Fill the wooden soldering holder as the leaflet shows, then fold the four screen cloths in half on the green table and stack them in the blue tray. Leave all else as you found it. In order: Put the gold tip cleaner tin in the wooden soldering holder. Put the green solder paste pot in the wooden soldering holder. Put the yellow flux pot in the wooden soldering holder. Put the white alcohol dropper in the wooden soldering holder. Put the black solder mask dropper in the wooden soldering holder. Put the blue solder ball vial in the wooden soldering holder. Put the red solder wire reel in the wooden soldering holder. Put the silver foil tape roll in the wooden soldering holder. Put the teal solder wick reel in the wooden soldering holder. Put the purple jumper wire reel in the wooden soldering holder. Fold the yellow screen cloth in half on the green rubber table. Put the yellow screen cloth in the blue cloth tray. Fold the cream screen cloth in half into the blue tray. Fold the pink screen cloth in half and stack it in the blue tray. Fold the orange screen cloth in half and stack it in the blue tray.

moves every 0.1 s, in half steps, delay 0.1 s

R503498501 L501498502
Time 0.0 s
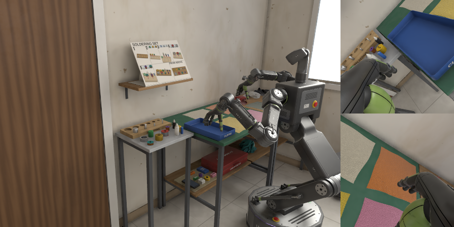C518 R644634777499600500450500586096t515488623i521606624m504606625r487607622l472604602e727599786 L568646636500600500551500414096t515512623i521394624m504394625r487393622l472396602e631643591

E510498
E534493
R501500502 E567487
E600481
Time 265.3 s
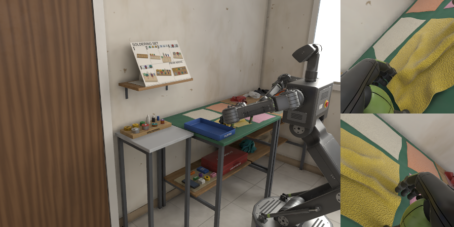C518 R645671742489598516446480582067t517508624i521590626m504590625r487590621l473591608e719600760 L606672709489598518548521415062t513487624i521410625m504411625r487411621l472408608e587620612

R518504495t495492500 L535512470499498499500t505519499
R515506495500500500500 L529512473500498500500t505520499
R513506495t495491499 L522514480499498499500t505521498
R511506497t494490499 L517514486499498499500t505521498
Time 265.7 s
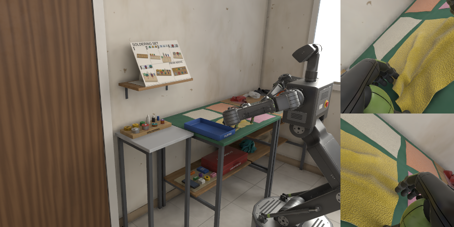C518 R647670741489598516446480582067t517508625i521590626m504590625r487590621l473591608e721600760 L611672704488598518549521416064t515490624i521410625m504411625r487411621l472408608e587622610

Lt505522498
Rt494489499 Lt505521497
Rt494489498 Lt505521497
Rt494489498
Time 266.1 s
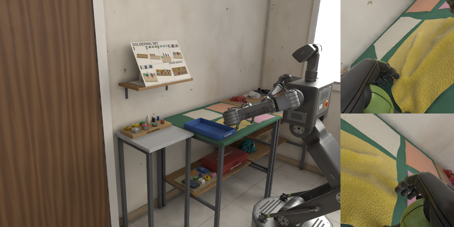C518 R648670741489598516446481582069t516506625i521590626m504590625r487590621l473591608e721600760 L612672704489598518550521416068t515493624i521410625m504411625r487411621l472408608e587622610

Rt494489498 Lt505519497
Lt505518497
L501498499500500500500t505517497
R506506497 L506498497t505515497
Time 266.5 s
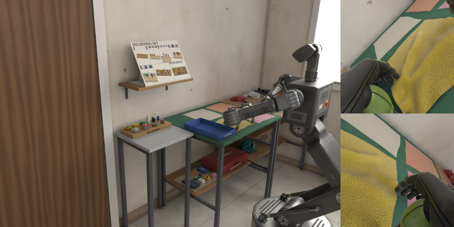C518 R648670741489598516446481582070t515504624i521590626m504590625r487590621l473591608e721600760 L612672704489598517550520416070t516495624i521410625m504411625r487411621l472408608e587622610

L507498496
L503486500499498499500t497496501
L492476509496498496500t497491502
Rt496492498 L477480527489498492500t496489503
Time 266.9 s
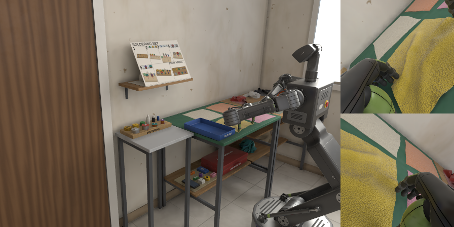C518 R648670741489598516446481582071t514503624i521590626m504590625r487590621l473591608e721600760 L612670704490598516551519416080t518506622i521410625m504411625r487411621l472408608e587621611

Rt497493498 L461492543480498489500
L454498550477496486500
Rt498495499 L454500550477496484500e501474554
Rt498497500 L454500550478496485500t500499500e506474561
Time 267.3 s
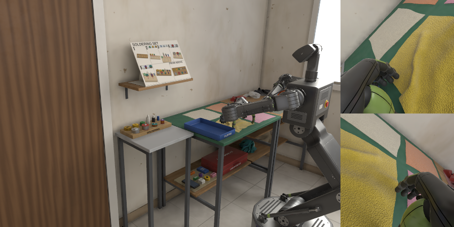C518 R648671741489598516446481582072t514502623i521590626m504590625r487590621l473591608e721600760 L604670712499600501553502415071t515497624i521410625m504411625r487411621l472408608e586616621

Rt499498500 L456500549480496486500
Rt499499499 L470508535484496490500
Rt499499499 L481514520490498493500
Rt499499500 L492518509
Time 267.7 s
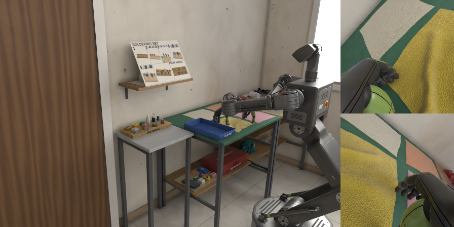C518 R648671741489598516446481582072t514503623i521590626m504590625r487590621l473591608e721600760 L596671721509599488555485418070t515496624i521410625m504411625r487411621l472408608e588614632

L499514501
Rt499499500 L501506499
Rt500499500 Lm501499500
Rt499500500 Li501500500
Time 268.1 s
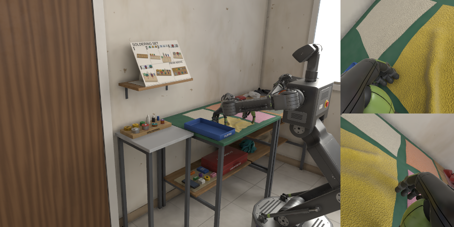C518 R648671741489598516446481582071t514504623i521590626m504590625r487590621l473591608e721600760 L595673722509599488555484418069t515496624i521411625m504412625r487411621l472408608e589614632

Rt500500501
Rt500501501 Lm501498501
hold
Rt500501500 Lm500497501
L504502498i500499500
L503502500
L499502504497502500500m500497501
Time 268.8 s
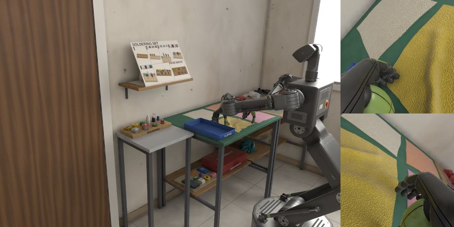C518 R648671741490598516446481582070t515505623i521590626m504590625r487590621l473591608e721600760 L595673722509599488555484418070t515496624i521411625m504412625r487411621l472408608e589614632

Rt501501501 L493502507499504499500
L489502512499506499500m500495501
L485502516500506500500m500494500
L481502517500506500500m500493500
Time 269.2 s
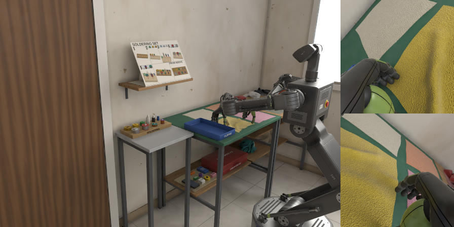C518 R648671741490598516446481582069t515505624i521590626m504590625r487590621l473591608e721600760 L593673724509599487552484416068t515496624i521412625m504414625r487411621l472408608e589614634

L481504517500506500500i500498500m500493500
L482504516500506500500m500493500
L483504514499506501500i499496501
L485504513499506501500i499495500m499493501
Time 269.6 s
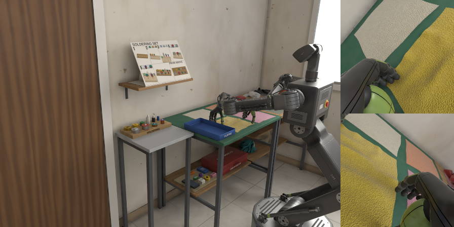C518 R648671741490598516446481582069t515505624i521590626m504590625r487590621l473591608e721600760 L589673727509599487548484414068t515496624i521413625m505412625r487411621l472408608e591614637

L489504509
L492504503499502499500i500493499
Rt500500501 Li500494499
hold
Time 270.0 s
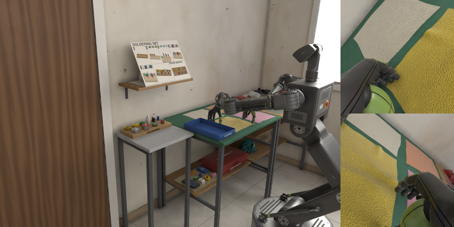C518 R648671741490598516446481582070t515505624i521590626m504590625r487590621l473591608e721600760 L588673729508599486546484412070t515496624i521411626m504411625r487411621l472408608e591614638

hold
hold
R506504494t501500500 L500504497i501499500
R510502490
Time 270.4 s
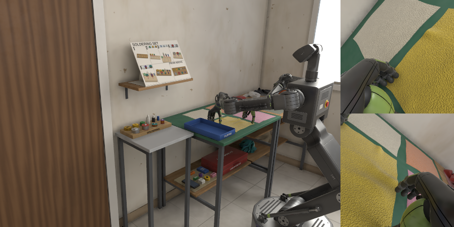C518 R648670741490598516446481582069t515505625i521590626m504590625r487590621l473591608e721600760 L588673729508599486545484412071t515496624i520408625m504411625r487411621l472408608e591614638

R512502487t500498499 Li501500500
R511502488 Li500501500
R508502491t499494499
Rt499493499 Li500502500m499493500
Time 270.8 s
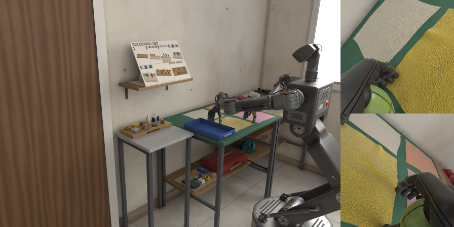C518 R650671739489598516446481582066t516509624i521590626m504590625r487590621l473591608e721600760 L588673729508599486546484412071t515496624i521408625m504411625r487411621l472408608e591614638

Rt499492499 Li500502501
Rt499492500
Li500502501
Li500502500
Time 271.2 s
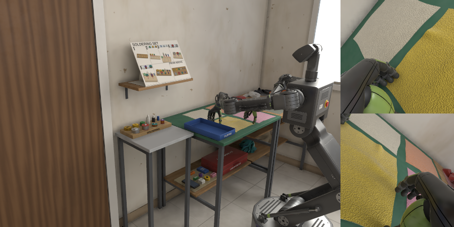C518 R650671739489598516446480582068t516507624i521590626m504590625r487590621l473591608e721600760 L588673730508599486546484412071t515496624i521409626m504409625r487411621l472408608e591614638

Rt499503500i500495500m500494500r500494500l500494501 Lt500494500i500504500m500503501r500507500l500505501
R503496497t499509500i500489500m500488500r500488500l500493501 L501498496t500488500i500510499m500511500r500512500l500512501
R500490500t499509500i500489500m500489500l500494500 L503490494499500501500i500510500m500512500r500506500l500507500
R487486510t500505500i500499500m500499500r500496500l500496500 L512486487506498506500t500496500i500504500m500511500r500505500l500503499
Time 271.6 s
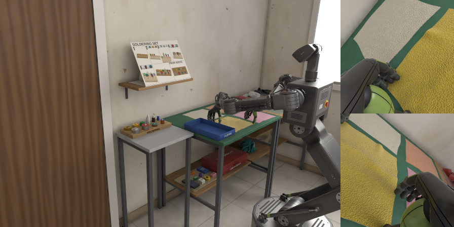C518 R651670739490598516446481582051t515513625i521580626m504579625r487580621l473584609e721600760 L588672729508599486546484412053t515486624i521418625m504418625r487420621l472419609e591614638

R478486517t500502500i500498500m500498500r500498500l500496500 L522486477513498507500t500498500i500505500l500502500
R469490523t500504500i500496500m500498500r500494500l500492500 L531494471519500510500t500497500i500503500m501500500r500505500l500505500
R462496528499500499500t501511499i500491499m500495500 L536498468521500512500t499499500i500503500m500501500r500501500l500501500
R461500529t500504500i500498500m500499500r500501500l500501500 L539500468521498512500t500494499i500503499m500503499
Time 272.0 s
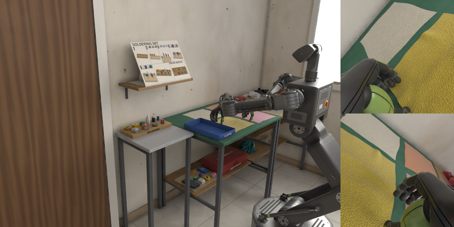C518 R644668744490598516446481582042t515519624i521575625m504577625r487574622l473576609e720598760 L593671724500600499547499412047t515483624i521422625m504421626r487423621l472422609e588616628

R462500530t500497500i500502500 L537502467521498512500t500501500i500501500m500501500
R468502528500498500500 L535502470520498511500t500501500
R474506522 L529504475517500508500e499516469
R485508513500500500500 L519508485t500501500
